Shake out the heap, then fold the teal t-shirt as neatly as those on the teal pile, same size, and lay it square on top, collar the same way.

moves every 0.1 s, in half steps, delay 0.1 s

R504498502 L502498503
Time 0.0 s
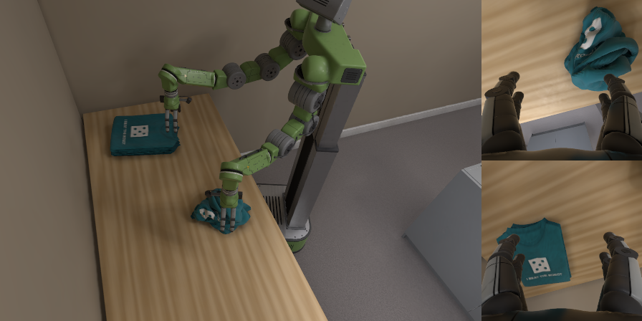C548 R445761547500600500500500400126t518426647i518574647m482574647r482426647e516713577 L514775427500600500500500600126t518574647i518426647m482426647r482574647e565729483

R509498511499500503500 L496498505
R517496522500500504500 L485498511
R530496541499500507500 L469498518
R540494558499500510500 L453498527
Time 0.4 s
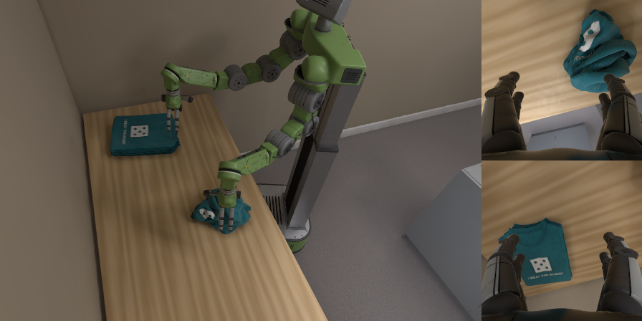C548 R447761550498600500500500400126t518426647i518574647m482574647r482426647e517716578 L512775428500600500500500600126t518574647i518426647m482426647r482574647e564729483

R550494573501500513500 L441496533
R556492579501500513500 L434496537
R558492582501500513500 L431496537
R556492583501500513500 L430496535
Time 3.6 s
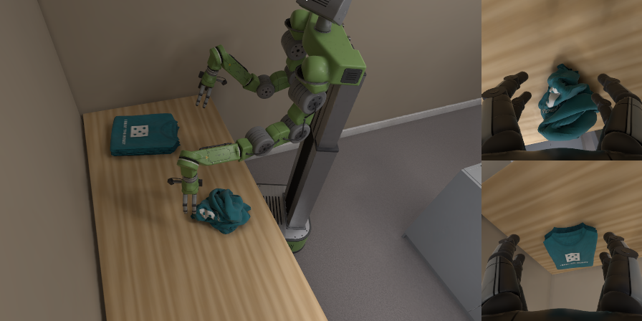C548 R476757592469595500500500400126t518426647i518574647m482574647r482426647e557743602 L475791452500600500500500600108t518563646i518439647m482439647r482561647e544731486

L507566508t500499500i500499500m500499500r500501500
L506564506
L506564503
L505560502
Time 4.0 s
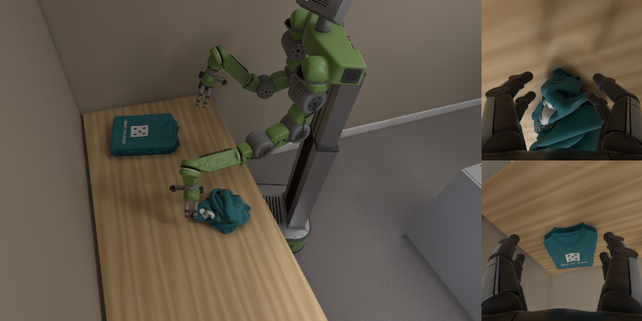C548 R476757592469595500500500400126t518426647i518574647m482574647r482426647e557743602 L476805453501600500500500600099t518559647i518444648m482444648r482556648e545736487

L505556502
L504542502
L504530502
L501512502
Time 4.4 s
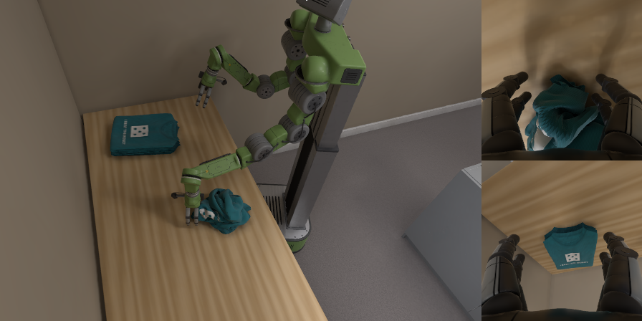C548 R476757592469595500500500400126t518426647i518574647m482574647r482426647e557743602 L477818453501600500500500600105t518561647i518439647m482439647r482561647e545740487

hold
L501498502
hold
Lt500497500i500503500m500503500r500497500
Lt500495500i500505500m500505500r500495500
hold
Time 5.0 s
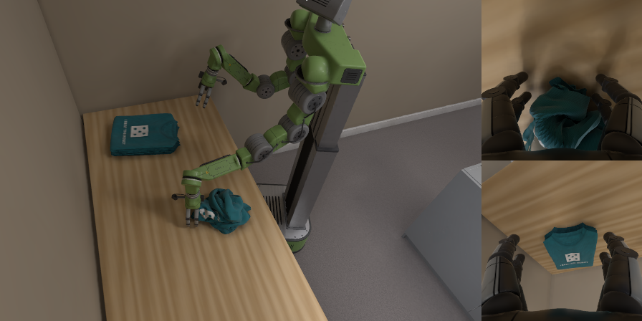C548 R476757592469595500500500400126t518426647i518574647m482574647r482426647e557743602 L477819453500600500500500600104t518560647i518440647m482440647r482560647e545741487

L503498501t500497500i500505500m500505500r500495500
Lt500498500i500505500m500505500r500495500
Lt500498500i500505500m500505500r500495500
Lt500497500i500505500m500505500r500495500
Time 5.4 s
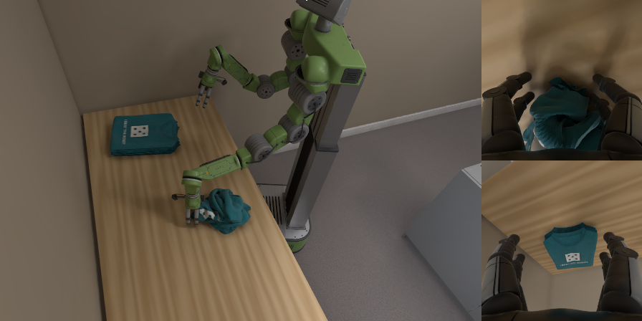C548 R476757592469595500500500400126t518426647i518574647m482574647r482426647e557743602 L477820453500600500500500600093t518555647i518446647m482446647r482554647e545741487

Lt500497500i500505500m500505500r500495500
Lt500496500i500505500m500505500r500495500
Lt500496500i500505500m500505500r500495500
Lt500496500i500505500m500505500r500495500
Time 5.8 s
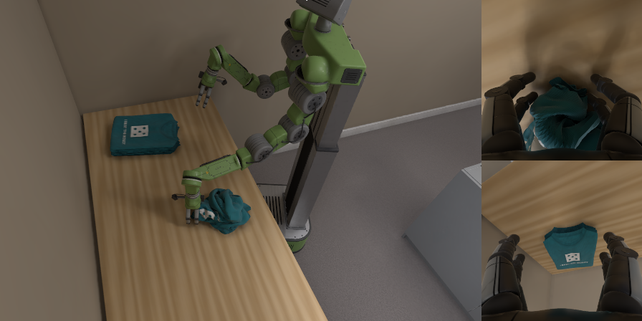C548 R476757592469595500500500400126t518426647i518574647m482574647r482426647e557743602 L477819453500600500500500600084t518552646i518452647m482452647r482548647e545741487

Lt500496500i500505500m500505500r500495500
Lt500496500i500505500m500505500r500495500
Lt500496500i500505500m500505500r500495500
Lt500496500i500505500m500505500r500495500
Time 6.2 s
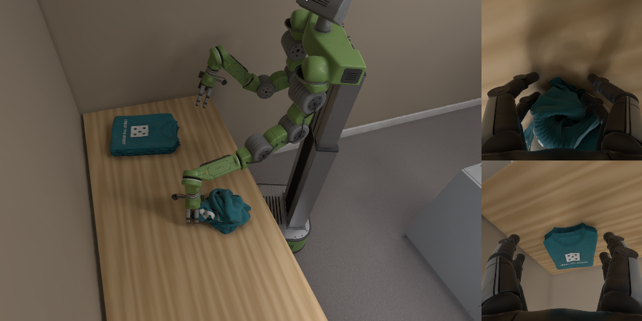C548 R476757592469595500500500400126t518426647i518574647m482574647r482426647e557743602 L477819453500600500500500600073t518547646i518458647m482458647r482543647e545741487

Lt500495500i500505500m500505500r500495500
Lt500495500i500505500m500505500r500495500
Lt500495500i500505500m500505500r500495500
Lt500495500i500505500m500505500r500495500
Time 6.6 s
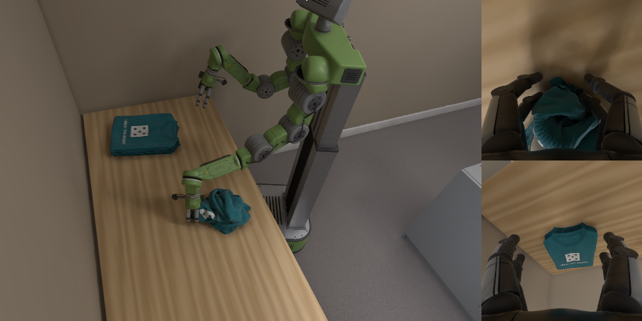C548 R476757592469595500500500400126t518426647i518574647m482574647r482426647e557743602 L477819453500600500500500600062t518541646i518463647m482463647r482537647e545741487

Lt500495500i500505500m500505500r500495500
Lt500495500i500505500m500505500r500495500
Lt500495500i500505500m500505500r500495500
Lt500495500i500505500m500505500r500495500
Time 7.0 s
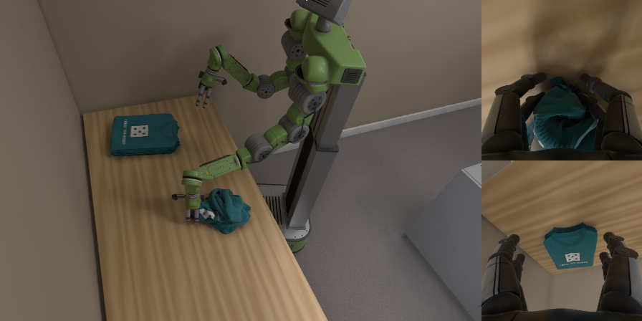C548 R476757592469595500500500400126t518426647i518574647m482574647r482426647e557743602 L477819453500600500500500600050t518535646i518469647m482469647r482532647e545741487

Lt500495500i500505500m500505500r500495500
Lt500495500i500505500m500505500r500495500
Lt500495500i500505500m500505500r500495500
Lt500495500i500505500m500505500r500495500
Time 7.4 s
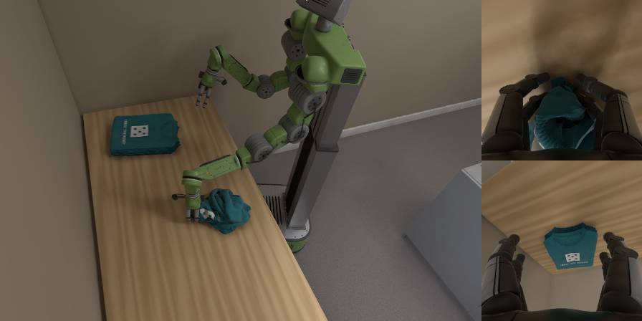C548 R476757592469595500500500400126t518426647i518574647m482574647r482426647e557743602 L477819453500600500500500600038t518528647i518475647m482474647r482527647e545741487

Lt500495500i500505500m500505500r500494500
Lt500495500i500505500m500505500r500494500
Lt500495500i500505500m500505500r500494500
Lt500495500i500505500m500505500r500494500
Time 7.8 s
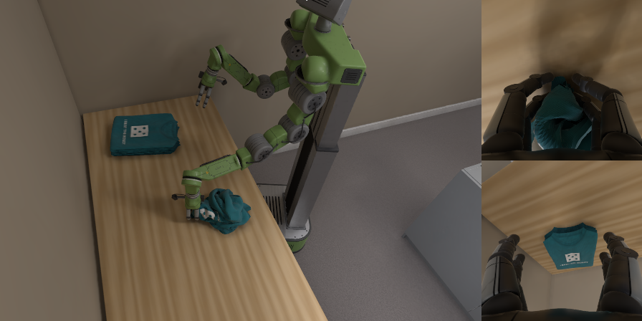C548 R476757592469595500500500400126t518426647i518574647m482574647r482426647e557743602 L477819453500600500500500600025t518522646i518481647m482479647r482522647e545741487

Lt500495500i500505500m500506500r500494500
Lt500495500i500505500m500506500r500493499
Lt500495500i500505500m500506500r500493499
Lt500495500i500505500m500506499r500493499
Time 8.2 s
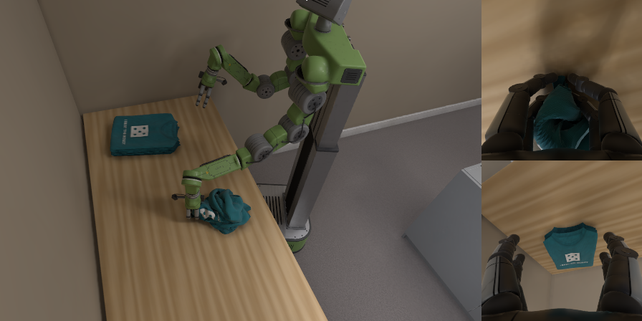C548 R476757592469595500500500400126t518426647i518574647m482574647r482426647e557743602 L477819453500600500500500600013t518516646i518486647m482485647r482516647e545741487

Lt500495500i500505500m500507499r500494499
Lt500495500i500505500m500507499r500493499
Lt500495500i500505500r500493499
Lt500495500i500506500m500507499r500493499
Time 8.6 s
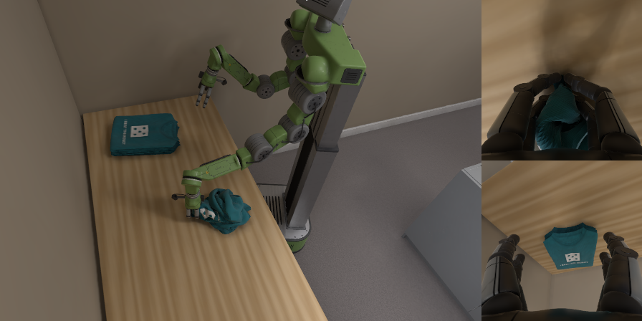C548 R476757592469595500500500400126t518426647i518574647m482574647r482426647e557743602 L477819453500600500500500600001t518509646i518492647m482489647r482513648e545741487

Lt500495500i500506500m500508499r500497499
Lt500494500i500506499m500503499
Lt500494499
Lt500489494i500518491m500518491r500480491
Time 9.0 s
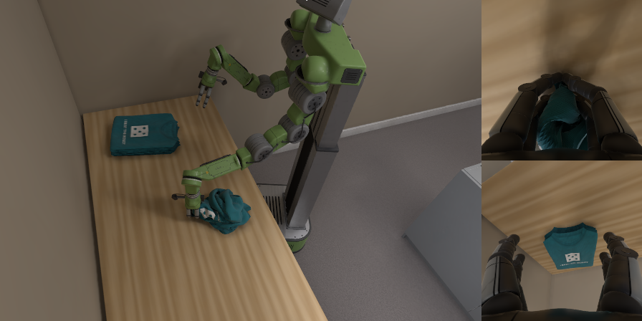C548 R476757592469595500500500400126t518426647i518574647m482574647r482426647e557743602 L477819453500600500500500600000t518506648i518494648m482490648r482514648e545741487

Lt500480488i500531481m500532482r500467483
Lt500473482i500540471m500540473r500459474
Lt500474483
Lm500539474
hold
Lt500475484
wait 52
L501488502
L502474503499500503500e509504504
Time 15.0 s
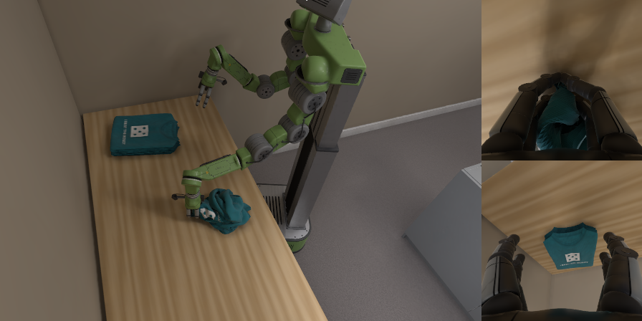C548 R476757592469595500500500400126t518426647i518574647m482574647r482426647e557743602 L477819453500600500500500600000t518503646i518494648m482492647r482510647e545741487

L502458503498500505500
Re514476504 L505446504501500506500e509502504
L502434503501500506500
R504498502 L502430503499500507500
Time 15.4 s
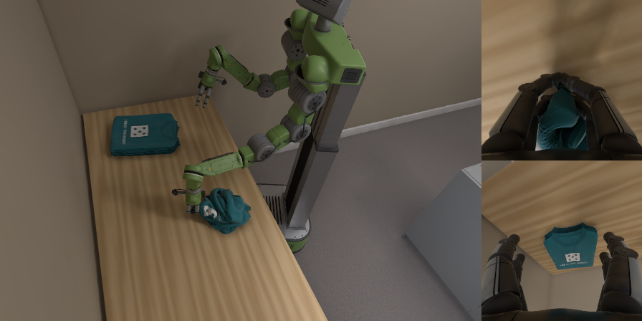C548 R476757592469595500500500400126t518426647i518574647m482574647r482426647e558742602 L477810454497600500500500600000t518503646i518494648m482492647r482510647e548741488

L503432505499500507500
L500428504499500507500
L500430504501500511500
L503430505502500515500
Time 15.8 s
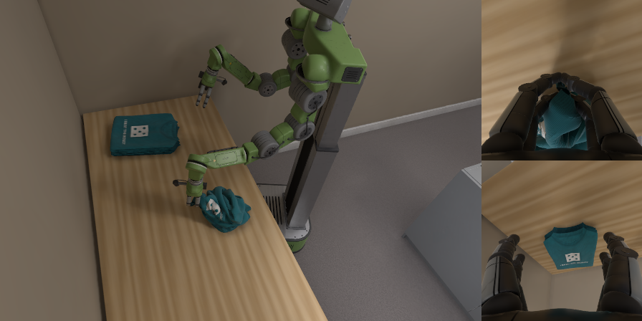C548 R476757592469595500500500400126t518426647i518574647m482574647r482426647e559740602 L477796454491600499500501600000t518503646i518494648m482492647r482510647e551739490

L503430505501500518500
L501428506500500521500
L501428506500500521500
L501430506500500521500
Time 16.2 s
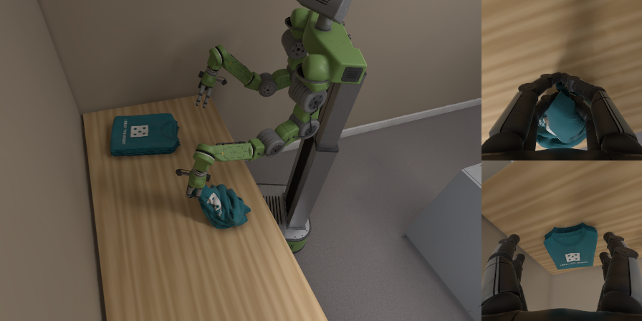C548 R477757592469595500500500400126t518426647i518574647m482574647r482426647e559740602 L476781455477597500500500600000t518503646i518494648m482492647r482510647e556737491

L498430505500500521500
L498430505500502521500
L498430505500500521500
L499432507500500521500
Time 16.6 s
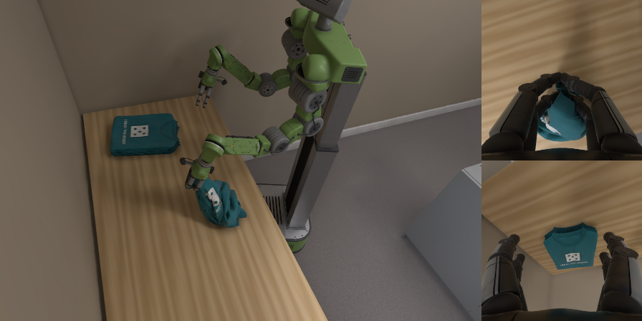C548 R476757592469595500500500400126t518426647i518574647m482574647r482426647e559740602 L475767456462593500500500600000t518503646i518494648m482492647r482510647e561735493

L498430508500500521500
L497430506500500521500e507500501
L497430506500500521500e505502502
L497432506500500521500e504500500
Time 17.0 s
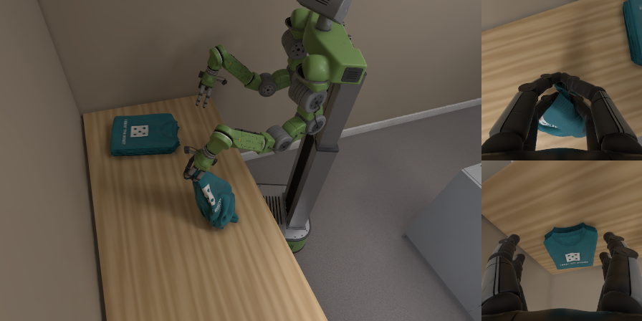C548 R477757592469595500500500400126t518426647i518574647m482574647r482426647e559740602 L474753457449586500500500600000t518503646i518494648m482492647r482510647e564734494

Re497498499 L497430506500502521500e501504497
L496432509500502521500
L495434507500500521500
L497440506499500519500
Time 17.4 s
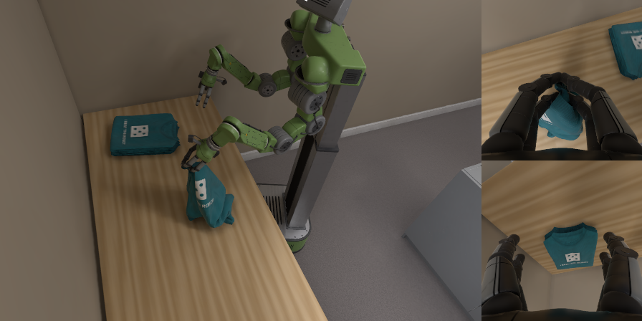C548 R476757592469595500500500400126t518426647i518574647m482574647r482426647e559741602 L472739459437577500500500600000t518503646i518494648m482492647r482510647e565735494

L498454505499500514500
L498468505501500511500
L499482503501500506500
L501492502
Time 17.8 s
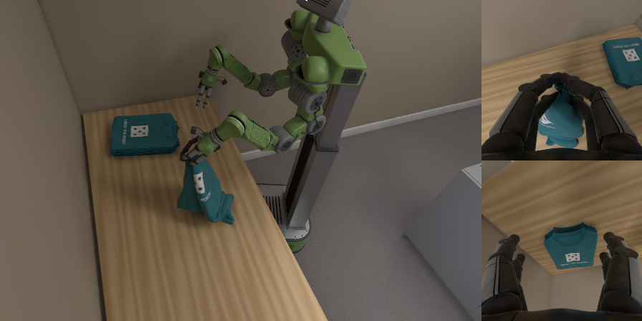C548 R476757592469595500500500400126t518426647i518574647m482574647r482426647e559741602 L471730459429571500500500600000t518503646i518494648m482492647r482510647e566733494

hold
hold
hold
hold
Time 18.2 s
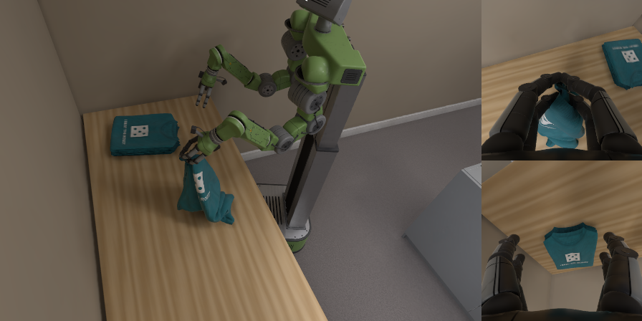C548 R476757592469595500500500400126t518426647i518574647m482574647r482426647e559741602 L471730459429570500500500600000t518503646i518494648m482492647r482510647e566733493

hold
hold
hold
hold
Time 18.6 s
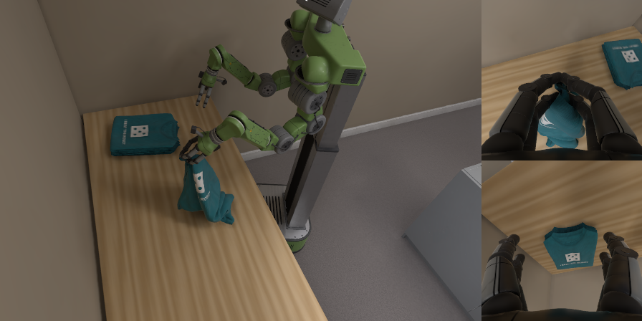C548 R476757592469595500500500400126t518426647i518574647m482574647r482426647e559741602 L471730459429571500500500600000t518503646i518494648m482492647r482510647e566733493

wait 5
L500484500499500503500
L499468498499500507500
L497446495500500512500
L494432494501500513500
L493418492500500516500
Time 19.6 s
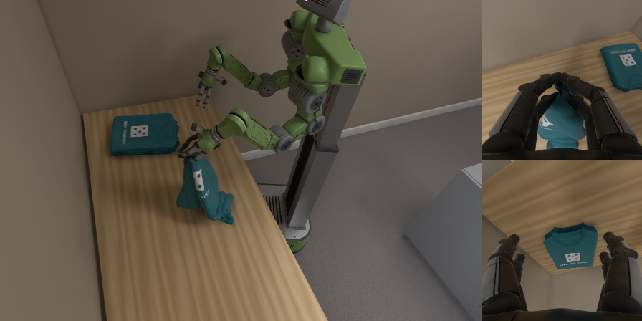C548 R476757592469595500500500400126t518426647i518574647m482574647r482426647e559741602 L470724459426567500500500600000t518503646i518494648m482493647r482510647e565732492

L493412492499500519500
L493408492499500519500
L494408494499500519500
L496410493499500519500
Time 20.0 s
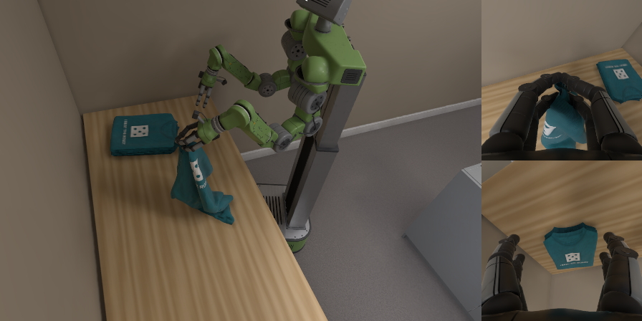C548 R476757592469595500500500400126t518426647i518574647m482574647r482426647e559741602 L468707457419558500500500600000t518503646i518494648m482493647r482510647e562726489

L496410493500500521500
L497408495500500521500
L500410496499500519500
L502410496499500519500
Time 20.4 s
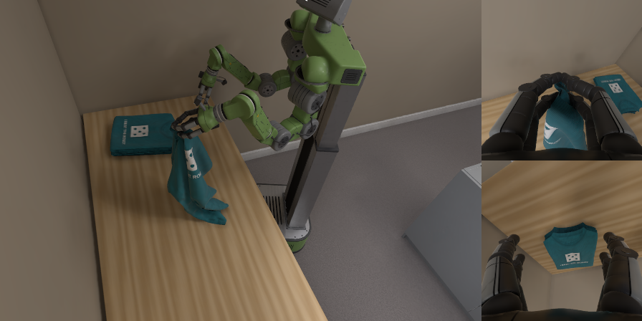C548 R476757592469595500500500400126t518426647i518574647m482574647r482426647e559741602 L466688455411546500500500600000t518503646i518494648m482493647r482510647e559719485

L502408496499500519500
L502408496499498519500
L503408498500498516500
L503410498500500516500
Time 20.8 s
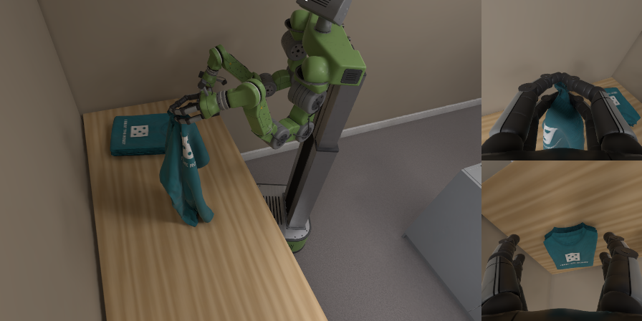C548 R476757592469595500500500400126t518426647i518574647m482574647r482426647e559741602 L466669454406535500500500600000t518503646i518494648m482493647r482510647e555713480

L503408498500500516500
L503408498498500517500
L504408500498500517500
L506410499500500516500
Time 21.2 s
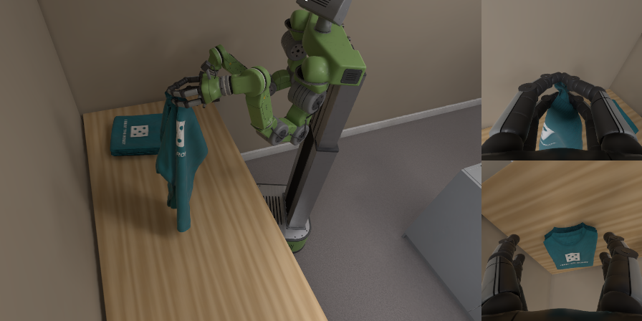C548 R476757592469595500500500400126t518426647i518574647m482574647r482426647e559741602 L466650453403525500500500600000t518503646i518494648m482493647r482510647e552703476

L504408500500498516500
L504414500499498514500
L503422501499500514500
L503438501500500512500
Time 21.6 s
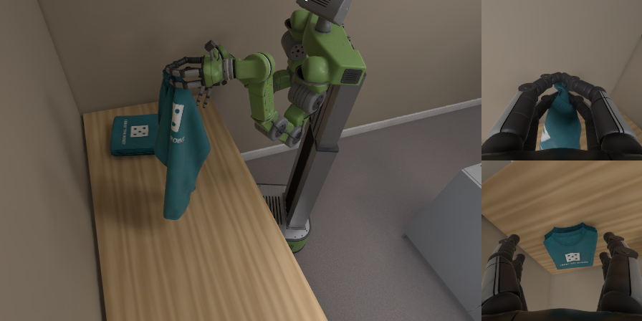C548 R476757592469595500500500400126t518426647i518574647m482574647r482426647e559741602 L466632452401515500500500600000t518503646i518494648m482493647r482510647e550693473

L504454502500500509500
L504476502
hold
L504496502
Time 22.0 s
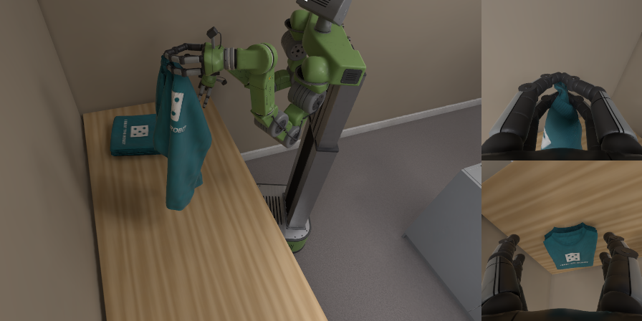C548 R476757592469595500500500400126t518426647i518574647m482574647r482426647e559741602 L466622452400509501501500600000t518503646i518494648m482493647r482510647e549688471

hold
hold
hold
L505498504
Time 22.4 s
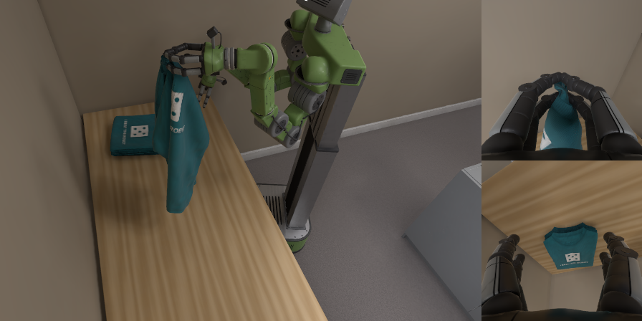C548 R476757592469595500500500400126t518426647i518574647m482574647r482426647e559741602 L466622452400509500500500600000t518503646i518494648m482493647r482510647e549688471

hold
hold
hold
hold
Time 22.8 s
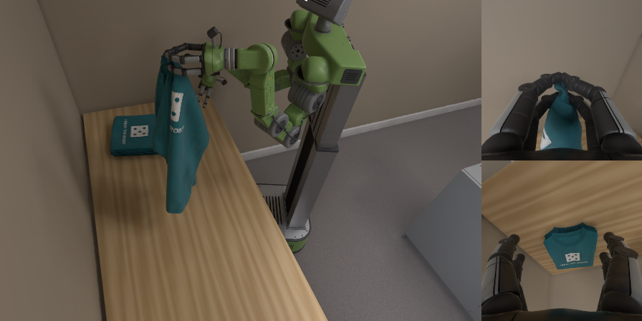C548 R476757592469595500500500400126t518426647i518574647m482574647r482426647e559741602 L466622452400509500500500600000t518503646i518494648m482493647r482510647e549688471

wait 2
L521556509
L539618517
L542622518
L511514507e474530474
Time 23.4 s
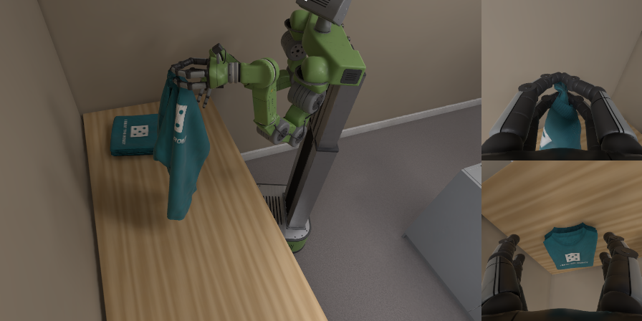C548 R476757592469595500500500400126t518426647i518574647m482574647r482426647e559741602 L470638453400508500500500600000t518503646i518494648m482493647r482510647e553700474

Re497504499 L474406494e436424447
L467394491
L499504503
L536608514
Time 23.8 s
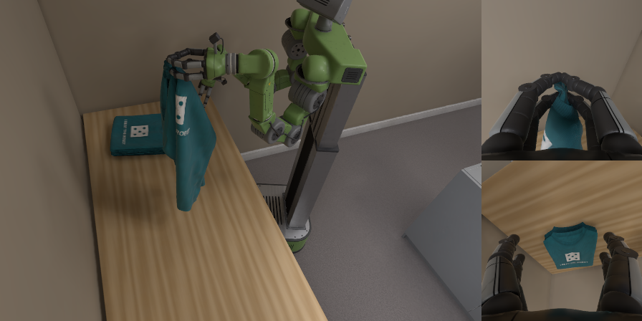C548 R476757592469595500500500400126t518426647i518574647m482574647r482426647e559741602 L467627452400509501501500600000t518503646i518494648m482493647r482510647e546694468

L536580514
L502464503
L469378490
L478434494e472436483
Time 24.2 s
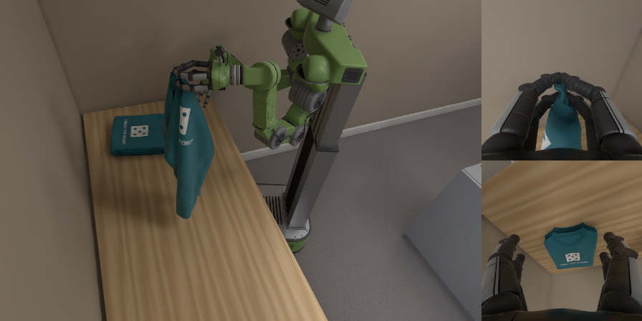C548 R477757592469595500500500400126t518426647i518574647m482574647r482426647e559741602 L470632453400508500500500600000t518503646i518494648m482493647r482510647e550704471

L511550507
L538622515
L525542511e506552503
L489426497
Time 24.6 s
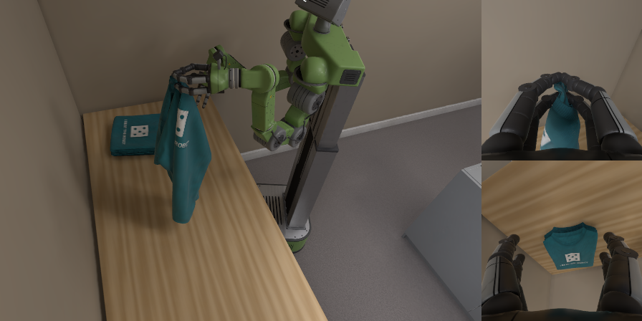C548 R476757592469595500500500400126t518426647i518574647m482574647r482426647e558741602 L471642454400509500500499600000t518503646i518494648m482493647r482510647e551706471

L465364490
L471410493
L490466499
hold
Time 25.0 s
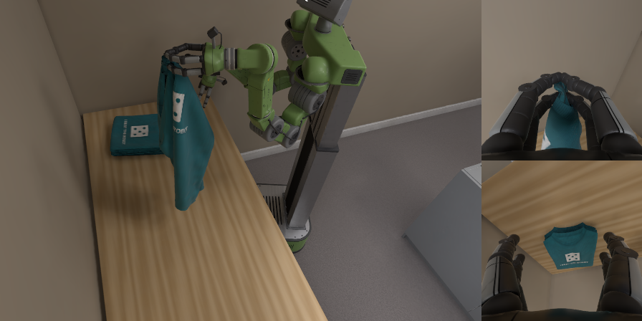C548 R476757592469595500500500400126t518426647i518574647m482574647r482426647e558741602 L466623452400510501501500600000t518503646i518494648m482493647r482510647e544690467

hold
hold
hold
hold
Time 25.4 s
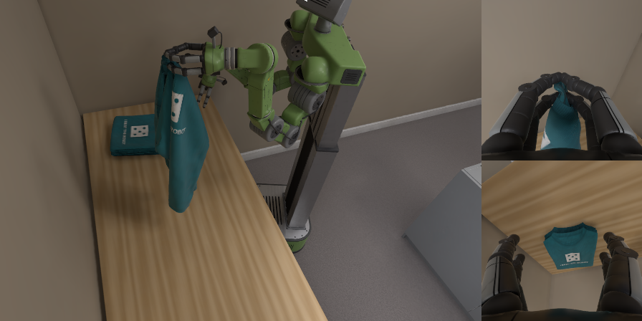C548 R477757592469595500500500400126t518426647i518574647m482574647r482426647e559741602 L466622452400509500500500600000t518503646i518494648m482493647r482510647e545690467

hold
hold
hold
hold
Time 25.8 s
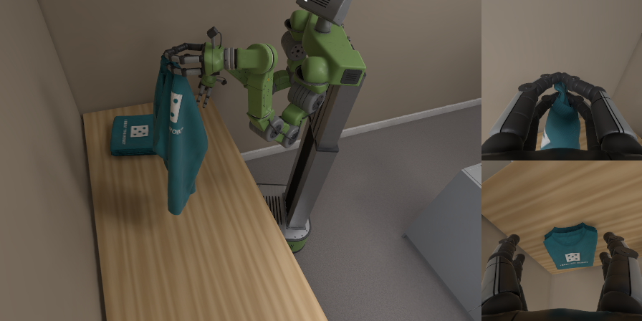C548 R476757592469595500500500400126t518426647i518574647m482574647r482426647e558741602 L466622452400509500500500600000t518503646i518494648m482493647r482510647e545690467

hold
hold
hold
L502498503
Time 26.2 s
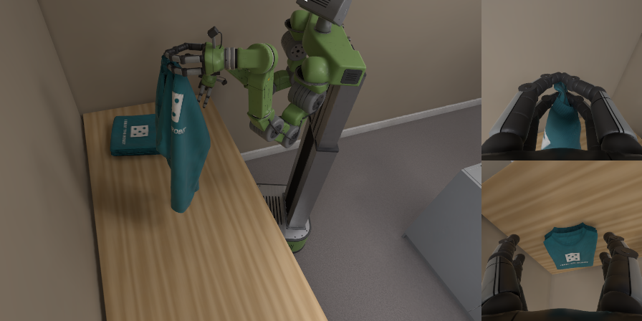C548 R477757592469595500500500400126t518426647i518574647m482574647r482426647e559741602 L466622452400509500500500600000t518503646i518494648m482493647r482510647e545690467

hold
hold
hold
hold
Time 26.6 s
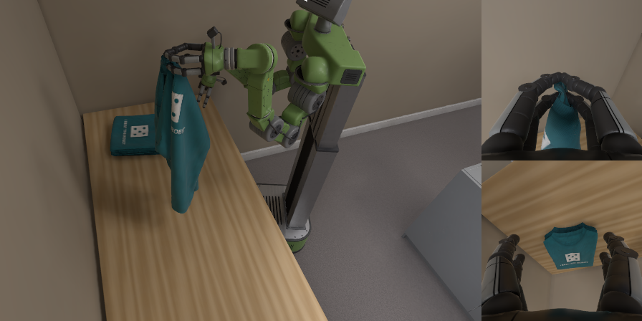C548 R476757592469595500500500400126t518426647i518574647m482574647r482426647e559741602 L466622452400509500500500600000t518503646i518494648m482493647r482510647e545690467

hold
hold
hold
hold
